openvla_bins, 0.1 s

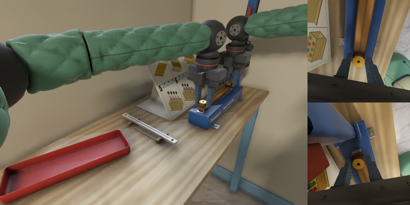R 319 -85 733, 4 88 47, 67 32 -67, 32. L 168 -2 590, 5 88 46, 67 32 -67, 32. Camera 369, -5 -88 -47

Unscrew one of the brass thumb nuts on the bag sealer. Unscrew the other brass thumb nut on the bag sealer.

129 128 128 130 166 148 74 128 128 128 130 166 148 73
